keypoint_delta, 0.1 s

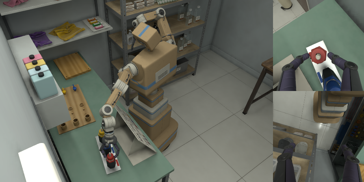R 1 1162 1891, 0 100 0, -68 0 -73, 126, tips 0 -74 146, 0 74 147. L -174 1282 780, -1 91 -41, -100 0 2, 50, tips 0 34 146, 0 -33 146. Base. Camera 1400, 0 68 73, 100 1 0

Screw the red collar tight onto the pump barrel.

R499500500501500500501500500i500500500 L486501497537500487518500522t500496500i500504500 B500500500
